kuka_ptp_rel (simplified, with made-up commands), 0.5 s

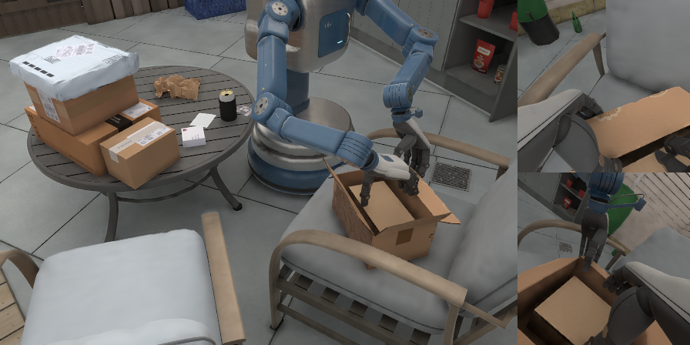R joints 56 42 -26 57 87 -92 -71, 837 -474 595, 4 9 -100, 31 95 10, 123, tips 21 -6 177, 30 138 178, 6 139 178, -18 139 173, -40 140 150. L joints 77 -11 -84 60 54 -86 147, 803 -305 560, 15 -55 -82, -38 -80 46, 87, tips 22 -11 176, 30 -121 178, 6 -117 178, -18 -114 173, -39 -116 156. Torso joints 20. Camera 1397 -1426 1538, -61 48 -63, 65 76 -4

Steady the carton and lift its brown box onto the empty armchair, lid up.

R: PTP_REL {A1 -1.56, A2 -0.22, A3 0.24, A4 -0.82, A5 -0.19, A6 1.14, A7 -1.72}
R: GRIP(122.8)
L: GRIP(72.0)
